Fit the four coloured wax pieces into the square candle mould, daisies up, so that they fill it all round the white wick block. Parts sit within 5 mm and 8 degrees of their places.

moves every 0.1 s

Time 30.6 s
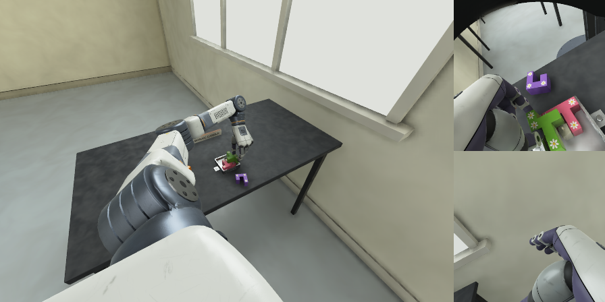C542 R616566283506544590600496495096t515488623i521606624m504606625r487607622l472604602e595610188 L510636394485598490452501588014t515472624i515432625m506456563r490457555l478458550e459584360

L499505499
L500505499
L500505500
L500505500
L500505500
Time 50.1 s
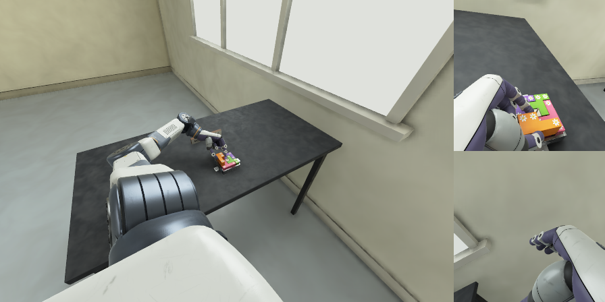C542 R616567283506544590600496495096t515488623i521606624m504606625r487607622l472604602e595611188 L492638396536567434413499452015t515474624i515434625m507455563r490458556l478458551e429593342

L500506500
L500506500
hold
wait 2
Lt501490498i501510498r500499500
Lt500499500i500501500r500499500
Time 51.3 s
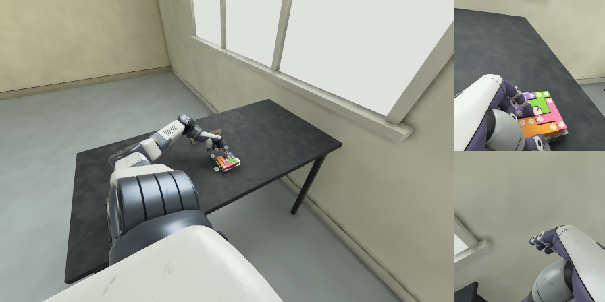C542 R616567283506544590600496495096t515488623i521606624m504606625r487607622l472604602e595611188 L492640396536567435413499452021t515479624i516431625m507455563r490458556l478458551e430594342

Li500498500
L500496500
L500485500i500497500
L498472498m500501503r500501502l500501501
L493462494m500501506r500502503l501503503e481484494
L485461486m500500507r500501506l501502505
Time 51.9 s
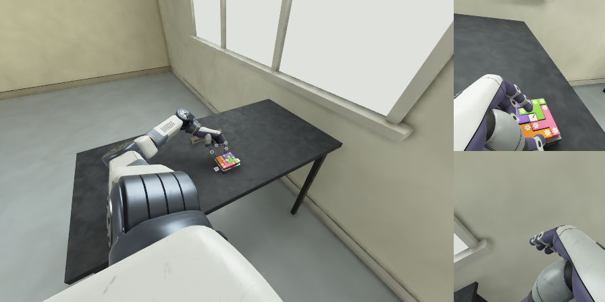C542 R616567283506544590600496495096t515488623i521606624m504606625r487607622l472604602e594611188 L491631395536567435413499451022t515479624i516428625m507456566r490460558l478460552e426590341

L475468478i499500500m500500506
L468478473m500500505r500500503l500500502
L465484471m500500504r500500502l500500502
L469489474r500500502
L476492479r500500502
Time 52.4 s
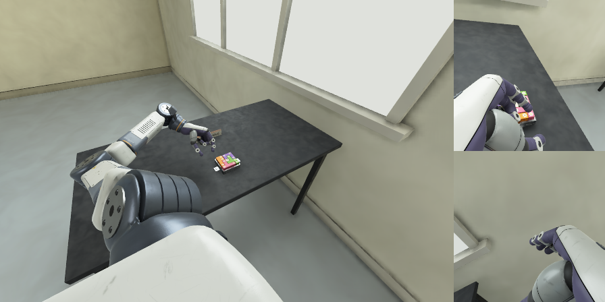C542 R616567283506544590600496495096t515488623i521606624m504606625r487607622l472604602e595611188 L477620384536567435413499451022t515479624i515427625m507456574r490460563l478461557e413590328

L484495485r500500502l500500502
Lr500500502
L498500498
Ll501500501
hold
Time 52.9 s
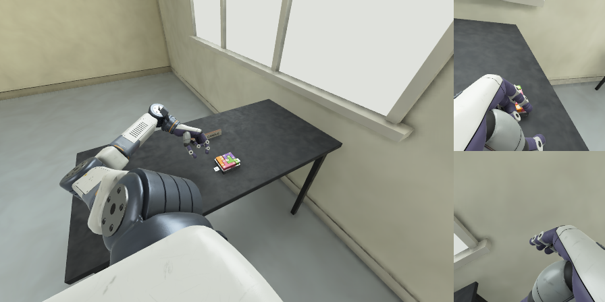C542 R616567283506544590600496495096t515488623i521606624m504606625r487607622l472604602e595611188 L473619380536567435413499451022t515479624i515427625m507456574r490460566l478461559e411591324

hold
hold
hold
hold
hold
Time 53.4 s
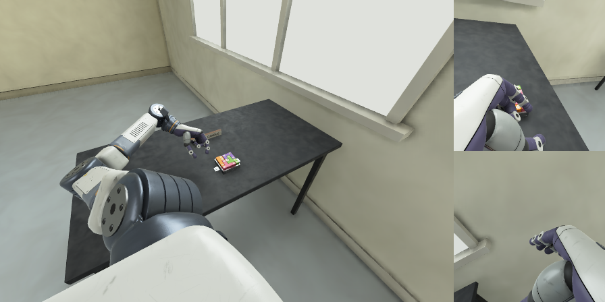C542 R616567283506544590600496495096t515488623i521606624m504606625r487607622l472604602e595611188 L473619380536567435413499452022t515479624i515427625m507456574r490460566l479461559e411591324

done
